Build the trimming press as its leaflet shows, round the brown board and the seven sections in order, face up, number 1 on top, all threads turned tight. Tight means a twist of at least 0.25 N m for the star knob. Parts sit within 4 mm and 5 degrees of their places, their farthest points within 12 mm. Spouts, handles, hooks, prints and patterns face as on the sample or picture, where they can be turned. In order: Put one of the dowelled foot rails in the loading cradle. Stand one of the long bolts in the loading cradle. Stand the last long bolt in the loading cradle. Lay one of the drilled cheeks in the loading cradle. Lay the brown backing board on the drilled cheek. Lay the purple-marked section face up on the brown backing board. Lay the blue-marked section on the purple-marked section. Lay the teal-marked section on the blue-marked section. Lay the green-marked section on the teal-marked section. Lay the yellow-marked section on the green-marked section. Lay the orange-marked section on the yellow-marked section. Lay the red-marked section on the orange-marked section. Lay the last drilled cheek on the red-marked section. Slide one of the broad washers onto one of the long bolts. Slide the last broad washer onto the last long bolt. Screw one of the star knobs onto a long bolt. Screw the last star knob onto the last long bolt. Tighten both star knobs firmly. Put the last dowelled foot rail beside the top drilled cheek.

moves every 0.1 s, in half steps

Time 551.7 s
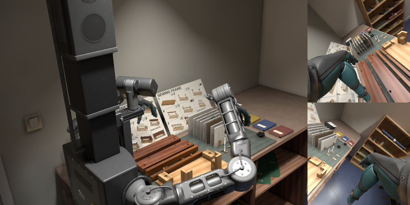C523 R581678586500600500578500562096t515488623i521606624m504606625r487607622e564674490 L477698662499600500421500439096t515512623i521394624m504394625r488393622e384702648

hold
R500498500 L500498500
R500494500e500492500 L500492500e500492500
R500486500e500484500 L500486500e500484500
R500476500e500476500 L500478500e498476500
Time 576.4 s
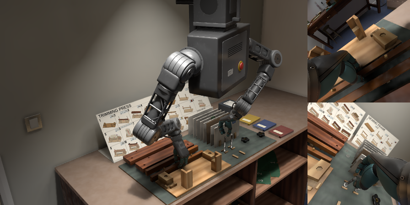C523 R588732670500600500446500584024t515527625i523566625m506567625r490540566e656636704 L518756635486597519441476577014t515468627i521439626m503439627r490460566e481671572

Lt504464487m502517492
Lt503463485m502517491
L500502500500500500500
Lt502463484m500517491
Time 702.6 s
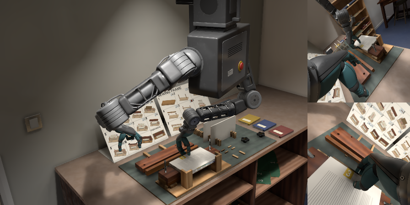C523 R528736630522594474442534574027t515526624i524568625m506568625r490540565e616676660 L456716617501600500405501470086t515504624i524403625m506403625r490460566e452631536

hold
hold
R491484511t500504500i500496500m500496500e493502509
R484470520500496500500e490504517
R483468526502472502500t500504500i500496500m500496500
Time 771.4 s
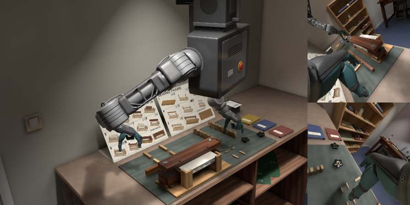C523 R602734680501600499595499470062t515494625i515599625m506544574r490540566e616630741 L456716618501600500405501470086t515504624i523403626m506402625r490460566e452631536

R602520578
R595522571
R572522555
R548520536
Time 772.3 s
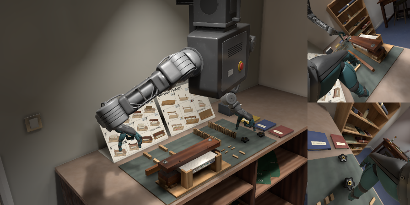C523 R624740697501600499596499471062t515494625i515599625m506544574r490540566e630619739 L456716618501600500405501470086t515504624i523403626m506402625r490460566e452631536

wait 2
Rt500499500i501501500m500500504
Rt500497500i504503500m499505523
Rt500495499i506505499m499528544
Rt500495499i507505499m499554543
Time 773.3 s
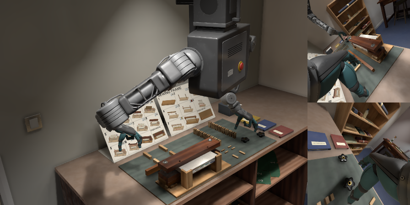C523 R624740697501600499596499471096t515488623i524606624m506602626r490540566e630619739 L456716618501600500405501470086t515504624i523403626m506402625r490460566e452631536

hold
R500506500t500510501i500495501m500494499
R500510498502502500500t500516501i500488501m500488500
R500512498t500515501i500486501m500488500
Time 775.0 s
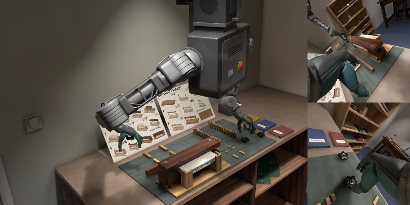C523 R625746696501600500595499468049t515515624i524579626m506579625r490540566e627623739 L456716618501600500405501470086t515504624i523403626m506402625r490460566e452631536

R500548498
R500540500
R500532502
R498530500
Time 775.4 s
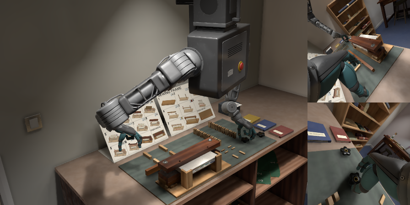C523 R625754696500600500595500467049t515515624i524579626m506579625r490540566e622630738 L456716618500600500405501470086t515504624i523403626m506402625r490460566e452631536

R500518500
R500508500
hold
hold
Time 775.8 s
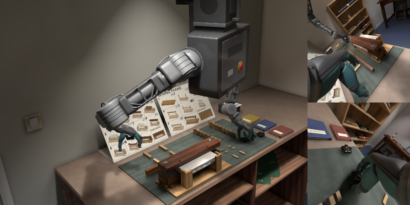C523 R625758696500600500595500467049t515515624i524579626m506579625r490540566e621632738 L456716618501600500405501470086t515504624i523403626m506402625r490460566e452631536

Rt500505500i500495500m500495500
hold
Ri500494500m500495500
Rt500504500i500494500m500495500
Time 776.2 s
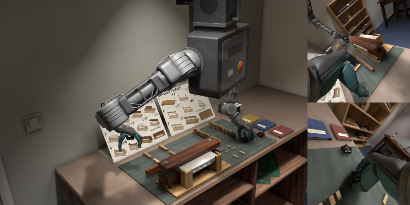C523 R625758696500600500595500467040t515519624i524574626m506574625r490540566e621632738 L456716618501600500405501470086t515504624i523403626m506402625r490460566e452631536

Rt500499500i500494500m500495500
Rt500501500i500499500m500499500
Rt501510498i499497499m500497499r500500499
Rt501520496i499494498m500495498r500500497
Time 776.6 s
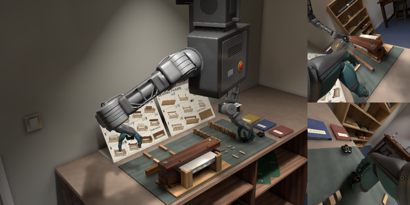C523 R625758696500600500595500467037t515520624i524572626m506572625r490540565e621632738 L456716618501600500405501470086t515504624i523403626m506402625r490460566e452631536

R500496500t502523495i499490498m500491497
R500480498t501520495r500500497
R496460498500502500500t501520495i498487497m500488496r500500497
R487436490498506500500
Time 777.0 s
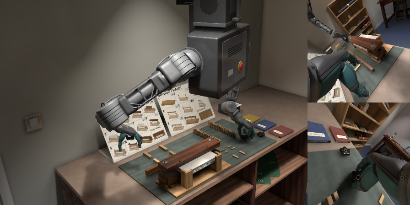C523 R624752696500600500594500467034t515522624i524571625m506571625r490540561e623629739 L456716618501600500405501470086t515504624i523403626m506402625r490460566e452631536

R470420478498510500500r500501497
R448414460498514500500
R428418443498516502500
R411430431498516502500t502520495r500501498
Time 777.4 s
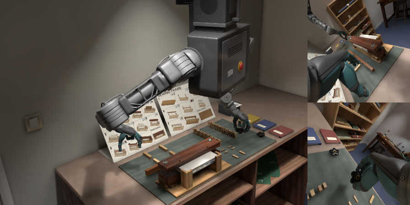C523 R613735687499600499591500458034t515522624i524571625m506571625r490541558e628621739 L456716618501600500405501470086t515504624i523403626m506402625r490460566e452631536

R404440427498516500500
R398452422496516500500
R398458420496516502500r500501499
R398464420498516502500
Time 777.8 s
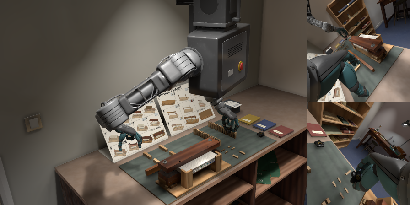C523 R595726673499600497586500449034t515522624i524571625m506571625r490543557e618628741 L456716618500600500405501470086t515504624i523403626m506402625r490460566e452631536

R396468420498516502500
R394474420496516502500
R394478420496516502500
R394482420498516502500
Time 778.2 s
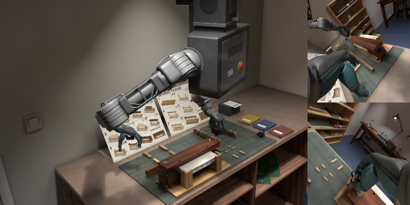C523 R571720654497600496579499438034t515522624i524571625m506571625r490543556e600641738 L456716618500600500405500470086t515504624i523403626m506402625r490460566e452631536

R393484417498516502500e395552466
R393486417498516502500e398548458
R392488419498516502500
R395490418498516502500
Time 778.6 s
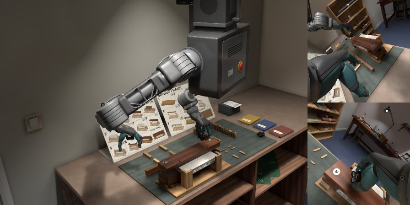C523 R552718640496600495572499431034t515522624i524571625m506571625r490543556e580652730 L456716618500600500405500470086t515504624i523403626m506402625r490460566e452631536

R392492419498516504500
R392494419498516504500
R392496419498516504500
R393500417498516504500
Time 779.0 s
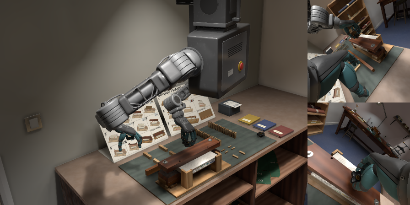C523 R527716621494600494563499422034t515522624i524571625m506571625r490543556e562658716 L456716618500600500405500470086t515504624i523403626m506402625r490460566e452631536

R393502417498518504500
R396506420498518504500
R404508427498518504500
R426512443498518504500
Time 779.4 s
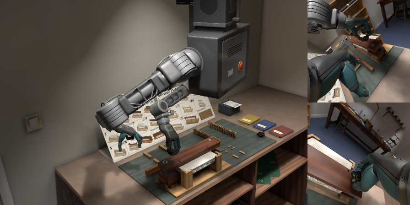C523 R506718605492599494553499415034t515522624i524571625m506571625r490543556e549661699 L456716618500600500405500470086t515504624i523403626m506402625r490460566e452631536

R450514464498516504500
R476512483
hold
hold
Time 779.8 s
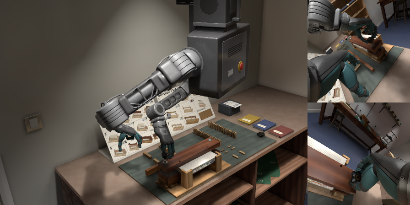C523 R502719601490599493548499412034t515522624i524571625m506571625r490543556e547661693 L456716618500600500405501470086t515504624i523403626m506402625r490460566e452631536

hold
R500500500
hold
R500502500498502502500
R501510508489500511500
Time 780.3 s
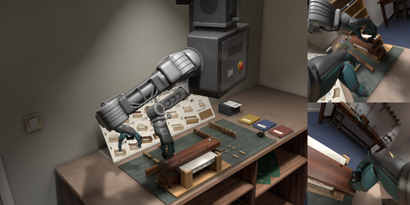C523 R502720601490599493548499412034t515522624i524571625m506571625r490543556e547661693 L456716618500600500405501470086t515504624i523403626m506402625r490460566e452631536

R502518514482500520500
R503518512484500516500
R502512504
R496506498
